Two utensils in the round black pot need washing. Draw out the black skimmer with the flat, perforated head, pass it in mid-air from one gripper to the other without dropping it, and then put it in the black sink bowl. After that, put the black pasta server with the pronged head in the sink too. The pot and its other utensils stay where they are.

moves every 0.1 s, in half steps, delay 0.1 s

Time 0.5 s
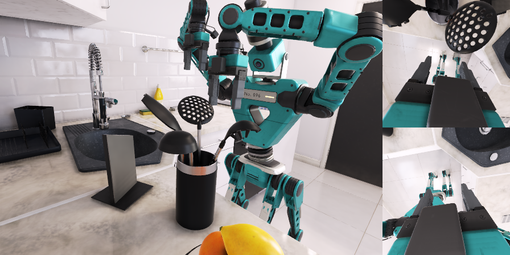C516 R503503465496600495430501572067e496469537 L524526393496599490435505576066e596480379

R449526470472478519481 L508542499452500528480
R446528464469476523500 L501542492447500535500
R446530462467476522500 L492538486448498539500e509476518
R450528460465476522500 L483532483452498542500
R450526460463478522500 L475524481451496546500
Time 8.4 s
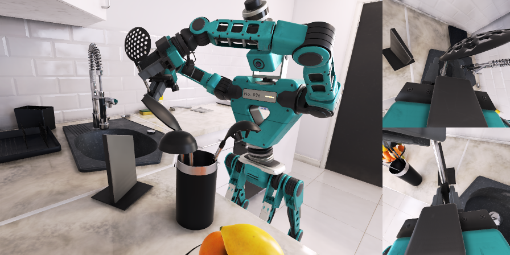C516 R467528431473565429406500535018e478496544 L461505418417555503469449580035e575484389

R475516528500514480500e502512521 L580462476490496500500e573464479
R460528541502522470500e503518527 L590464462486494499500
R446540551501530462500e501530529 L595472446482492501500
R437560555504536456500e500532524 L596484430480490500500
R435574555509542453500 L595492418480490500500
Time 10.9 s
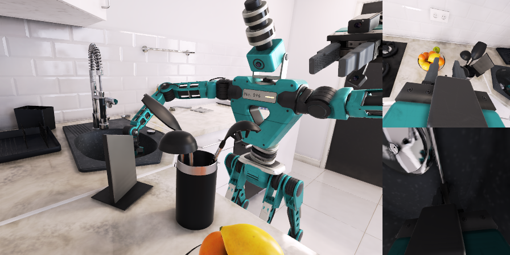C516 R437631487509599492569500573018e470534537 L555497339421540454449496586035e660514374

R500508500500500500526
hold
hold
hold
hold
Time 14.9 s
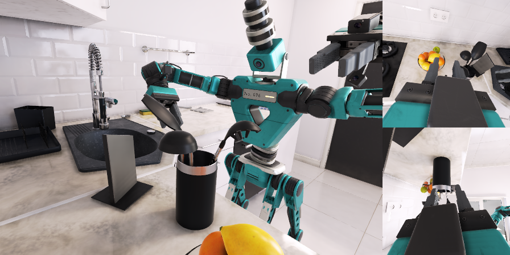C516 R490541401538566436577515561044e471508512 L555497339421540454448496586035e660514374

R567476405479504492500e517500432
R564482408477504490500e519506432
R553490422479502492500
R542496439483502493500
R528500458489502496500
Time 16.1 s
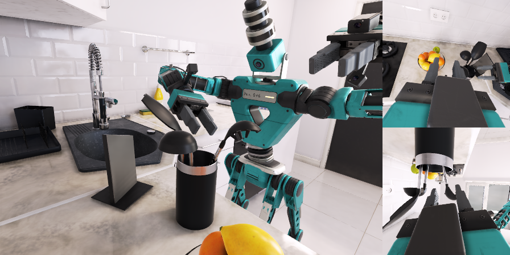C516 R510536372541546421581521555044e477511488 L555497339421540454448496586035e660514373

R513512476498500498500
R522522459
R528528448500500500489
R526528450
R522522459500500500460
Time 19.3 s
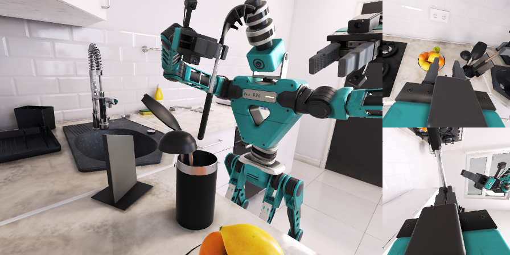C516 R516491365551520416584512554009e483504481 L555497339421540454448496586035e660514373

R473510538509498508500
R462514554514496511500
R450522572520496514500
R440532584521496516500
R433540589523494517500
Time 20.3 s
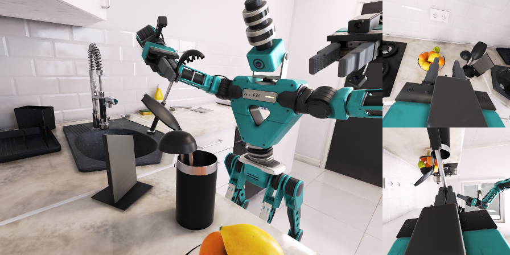C516 R488509401546555431578513562009e473502508 L555497339420540454449496586035e660514373

R429572574518498513500
R432574573518496513500
R432576571518498513500
R430576568516498515500
R430578568516498515500e498516534
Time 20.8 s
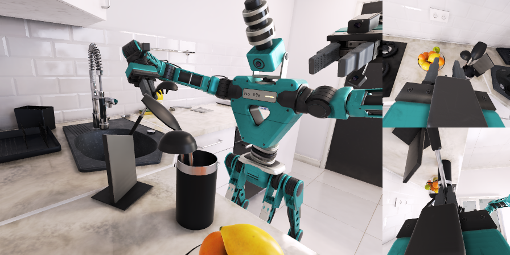C516 R471526419540570441575512566009e470508520 L554497339421540454449496586035e660514374

R433582567518498513500e499514528
R433580565518498513500e498518522
R433582563516500513500e498522522
R434586561516500513500e499518516
R434588559517498515500e500520512
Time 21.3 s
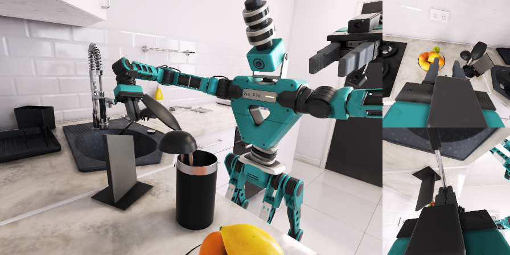C516 R450551440530584455572511569009e469514528 L555497339421540454448496586035e660514373

R436588557517498515500e497520504
R439590556517500515500
R439594554519500518500
R440596550519500518500
R443598546521500518500
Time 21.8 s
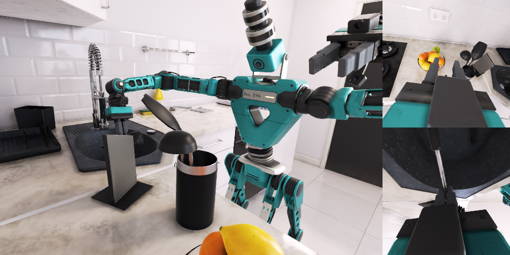C516 R432576455517594470569510571009e469520529 L554497339421540454448496586035e660514373

R448600541521502520500
R455602534521502520500
R462602530517500517500
R470596521514500513500
R479588516509500508500
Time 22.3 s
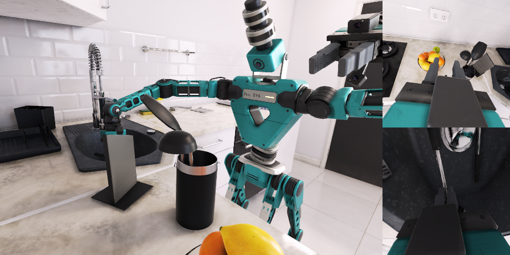C516 R419604466501599488568508573009e468529523 L555497339421540454448496586035e660514373

R488576510505500505500
R493562505
R496546501500502502500
R498532500
R500520502
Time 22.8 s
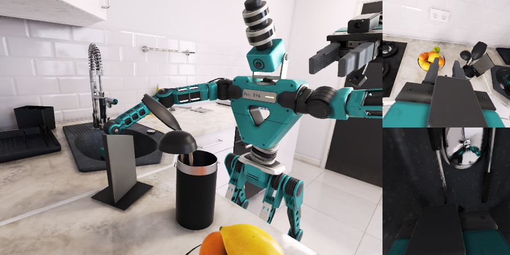C516 R415624469497600493568507573009e469540516 L554497339421540454448496586035e660514373

R502512500500500500525
hold
hold
hold
hold
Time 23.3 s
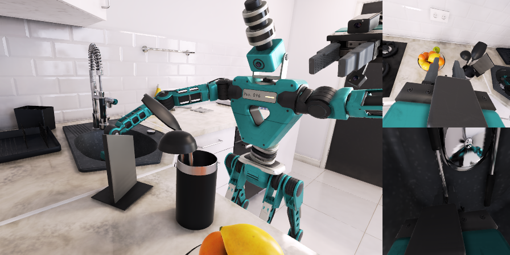C516 R415627469497600493568507573019e470542515 L555497339421540454448496586035e660514373

hold
hold
hold
R500492500
R500480500
R502460498
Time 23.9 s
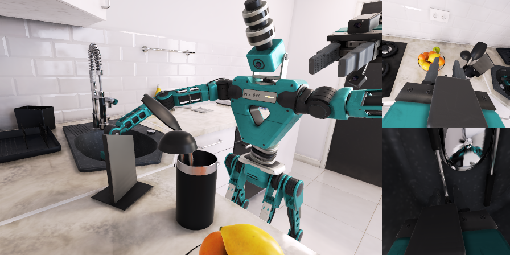C516 R415626469497600493568507573034e470541515 L554497339421540454448496586035e660514373

R505442497498500502500e493458529
R511418494497500504500e493438539
R520402491495500505500e495436550
R533394488495500507500
R544392484493500507500
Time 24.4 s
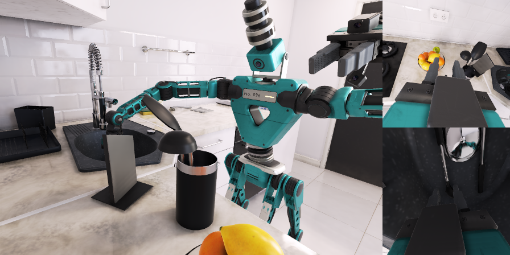C516 R417610468495599491568510573034e468529524 L554497339421540454448496586035e660514374

R554394482493500507500
R561396481493500507500
R565400479492500509500
R563406479492500509500
R556420482493500505500
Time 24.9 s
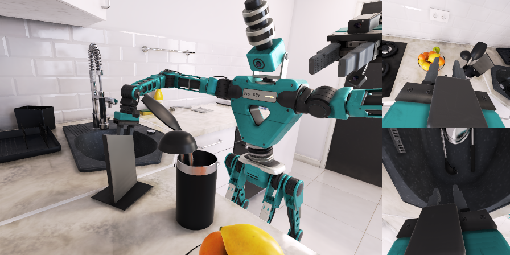C516 R433578463485598483567522571034e471516539 L555497339421540454448496586035e660514373

R545436486495500503500e508474512
R530458491497500504500
R517474495
R507488497
hold
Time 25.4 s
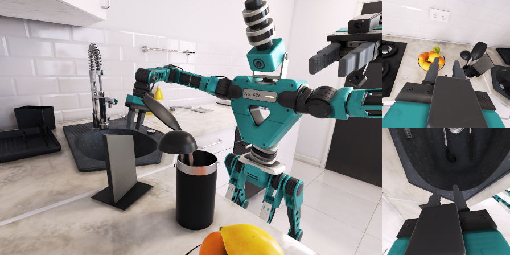C516 R443564460481596479565528570034e473510543 L555497339421540454448496586035e660514374

hold
hold
hold
hold
hold
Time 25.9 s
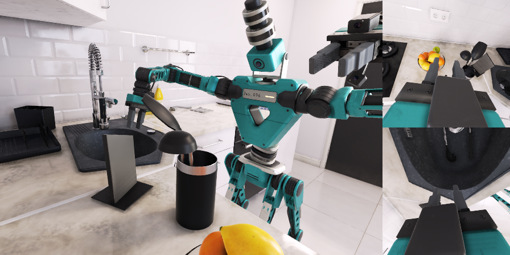C516 R444563460481596479566528570034e473510542 L555497339421540454448496586035e660514374

hold
hold
hold
hold
hold
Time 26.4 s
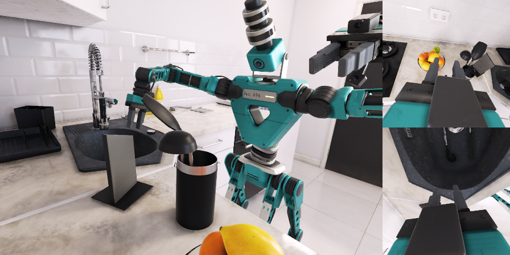C516 R444563460481596479566528570034e473510542 L555497339421540454448496586035e660514374

done
